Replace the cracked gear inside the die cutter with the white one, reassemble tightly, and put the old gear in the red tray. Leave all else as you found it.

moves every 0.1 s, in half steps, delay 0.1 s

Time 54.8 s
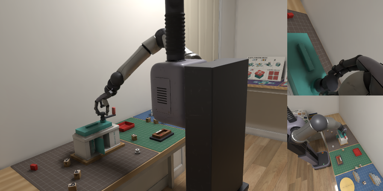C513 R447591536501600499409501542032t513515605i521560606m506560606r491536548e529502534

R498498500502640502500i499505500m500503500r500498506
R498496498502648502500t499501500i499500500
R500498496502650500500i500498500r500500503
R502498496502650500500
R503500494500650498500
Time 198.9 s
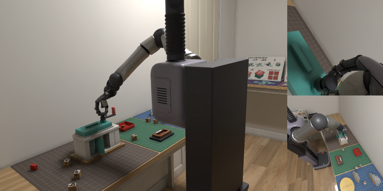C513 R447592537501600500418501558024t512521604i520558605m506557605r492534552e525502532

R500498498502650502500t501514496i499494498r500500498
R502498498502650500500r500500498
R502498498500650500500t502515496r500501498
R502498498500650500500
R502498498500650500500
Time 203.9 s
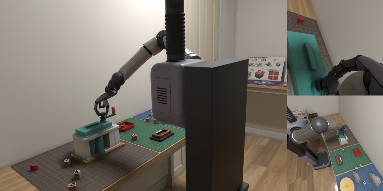C513 R447592536501600500403501525023t512522604i520558605m505558605r492534554e530503536

R498498500502598502500r500500498
R498498500502594502500t502519494r500500498
R500498498502588502500t502520494r500500498
R500498500500584500500
R500498500500584500500i498491498m500490497r500500498
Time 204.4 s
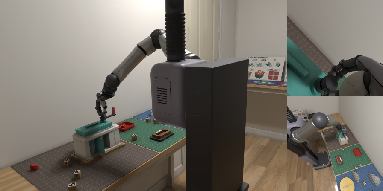C513 R447592536500600500435500576022t512521604i520556605m505556605r492534551e522502531

R502498500500582500500
R502498498502582500500
R502498498502582500500t503521493r500501498
R502498498500582500500
R502498498500582500500
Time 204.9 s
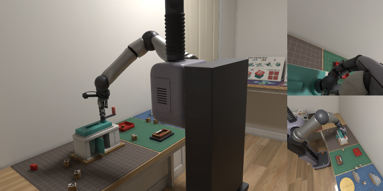C513 R447592536500600500486500599023t511521604i520556605m505556605r492534549e512505524

R502498498500582500500
R502498498500582500500t505521493r499501499
R504498498500582500500
R504498497500582500500
R504498497500582500500
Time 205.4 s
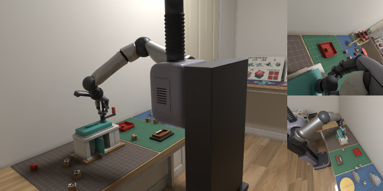C513 R447592536500600500540500592022t509521604i520556605m505556605r491535547e504511520

R504498497500580500500t508522493m499490495r500501500
R502498496500568500500
R502498496500552500500t511521494
R502498496500540500500
R502498496500532500500t513521493i498492497m500490496
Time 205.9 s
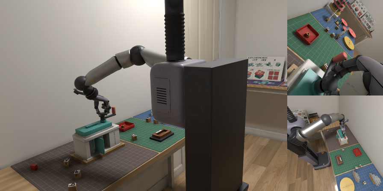C513 R447592536500600500577500564021t507522604i520555605m505556605r491536547e498520517

R502498498500530500500
R502498498500530500500
R502496498500542500500
R502496498500556500500t514521493i498491497
R502498498500552500500
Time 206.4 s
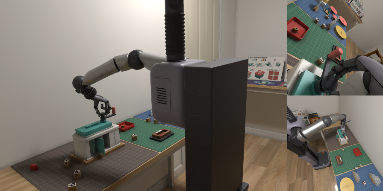C513 R447592536500600500590500543021t507522604i521556605m506556605r491537547e496525516

R502496498500536500500t515522493
hold
hold
hold
R502498502
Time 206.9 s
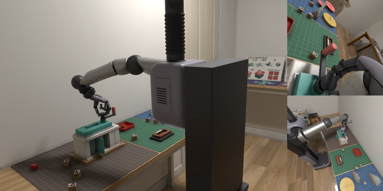C513 R447592536501600499597500522021t509522604i521557605m505555604r491537547e494530515

Rt511519495m499493498
R502498502500498500500t506508499i499496499m500497499
R502498502500494500500t500499500i500501500m500501500
R500498502500468500500t500498500i500502500m500502500
R500498504502434502500t501497500i500503500m500503500e515444510
R500498502502406502500t502496500i500504500m500504500
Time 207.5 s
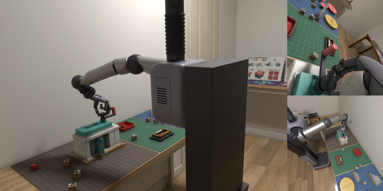C513 R447592536501600499596500530025t507520604i521558605m505556605r491537547e495529515

R502498500500390500500t503494500i500506500m500507500r500499503
R502498498500384500500t503496500i499504500m500507500r500499504
R502498498500386498500t503498500m500504500r500499504
R502498496500412500500r500499505
R502498496500446500500
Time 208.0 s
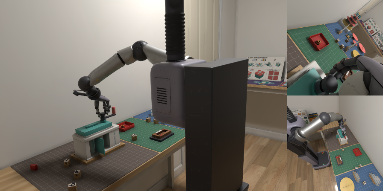C513 R447592537500600500551499586037t511515604i520564605m505564605r491535551e501514518

Rr501499504
Rm500500501
hold
hold
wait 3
R500498500
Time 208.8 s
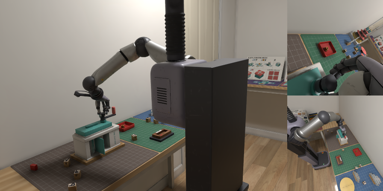C513 R447592536500600500537500593037t512514604i520564605m505564606r492534555e504511520

hold
hold
R502498498
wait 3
R500498498500502500500t501505501i500496501m500494500
R500498498500506500500
R500498498500508500500i500496500
R500498498500510500500t500506500i500494500m500494500
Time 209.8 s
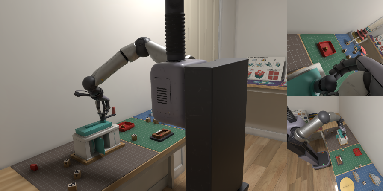C513 R448592536500600500538500593031t513517605i520561606m505560606r492534555e504511520

R500498498500510500500t500501500i500494500m500494500
R500498498500514500500i500495500m500494500
R500500498500530500500t501507498i500498499m500497498
R500500496500550500500t502518495i499495498m500494497r500500498
R500500496500568500500t503527491i498491497m500491495
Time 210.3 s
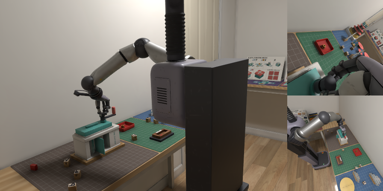C513 R448592537500600500546500589025t512518605i520556606m505555606r492534555e503512519

R500498498500576500500t504527491i498489497m499489495r500500497
R500498498500580500500t506526492m499488495
R502498496500580500500t509525492i498489497r500500498
R503498494500580500500t513525492r500500498
R503496494500576500500t516525492m499487495r500500498
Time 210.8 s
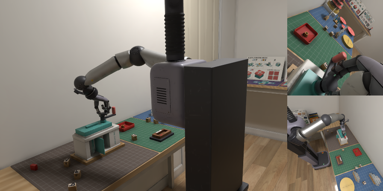C513 R447592537500600500582500557020t504522603i521555605m505556605r492534552e498521517

R502496496500556500500
Rt517524492i497489496r500500498
hold
Rt518523492i497487496m500491496r500501498
hold
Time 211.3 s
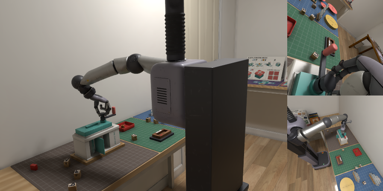C513 R448592535500600499597500526017t505524604i520556605m504552605r492534549e495528515

Rt518523491i498486495
R500500500500500500500t519523491r499501499
hold
hold
Ri496484495m500495498
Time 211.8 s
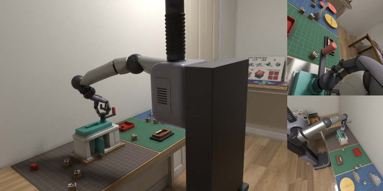C513 R448592535501600499597500526016t508525604i522557605m504550603r491536547e495529515

hold
R501498506t511515496i497489497m500497499
R501496508t503503500i500497500m500499500
R501496510502502502500t500499500i501501500m500501500
R499496510t501498500i501502500m500502500
Rt502497500i500504500m500504500
Rt503495500i500505500m500507500r500500501
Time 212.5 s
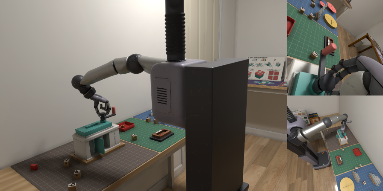C513 R448592535500600499597500525020t506523604i522558606m504551604r491536547e495528515

Rt505485500i499513500m501517500r500499504
Rt507477500i499517500m501524500r501498505
Rt505482500i499512500m501519501r501498506
Rt502492500m501509501r500499504
Rr500500503
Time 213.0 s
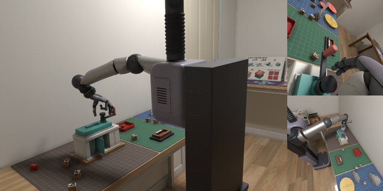C513 R447592536500600500597500525063t513501604i521576606m505577605r492534553e495529515

Rt500502500
Ri499500500r500500501
Rt500501500
R502490498
R502470498
R504448497502498502500
R511428489509490507500
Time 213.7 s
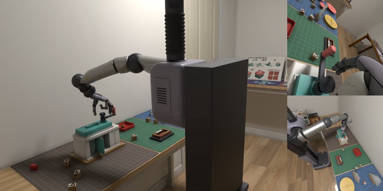C513 R447589536500600500597500525062t513502604i520576606m505577605r492534555e495528515

R520424482517482512500
R531436476522474517500
R538452470526470519500
R540466469528468519500
R540472469528468521500
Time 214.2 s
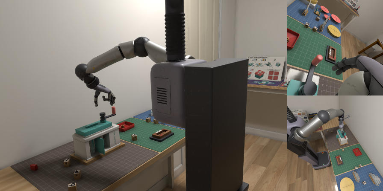C513 R452577533490599512592505538062t513502604i520576606m505577605r492534555e503510518

R540474469528466521500
R540474469528466521500
R540474469530466522500
R542476469530466520500
R540476471530466520500e546440467
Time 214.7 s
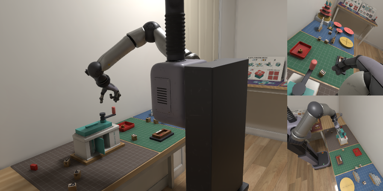C513 R458572528471592526580508560062t513502604i520576606m505577605r492534555e514495516

R540476471528466521500
R540478471528466521500
R540478471528468521500
R540478473528468519500
R535480476526472519500
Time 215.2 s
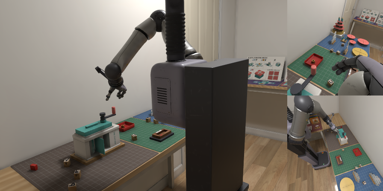C513 R466567523451580534563505578062t513502604i520576606m505577605r492534555e523484510

R528484481520476515500
R520488484515482512500
R511492491
hold
hold
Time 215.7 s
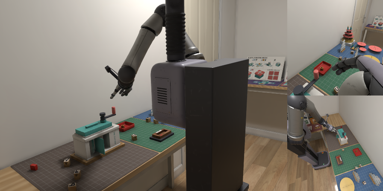C513 R470565520439571536551501586062t513502604i520576606m505577605r492534555e527479505

hold
hold
hold
hold
hold
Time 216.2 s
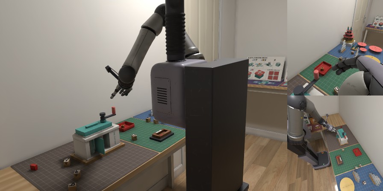C513 R470564520439571536551501586062t513502604i520576606m505577605r492534555e528479505

hold
hold
hold
hold
hold
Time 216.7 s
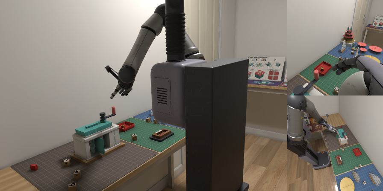C513 R470564520439571536551501586062t513502604i520576606m505577605r492534555e528479505

done
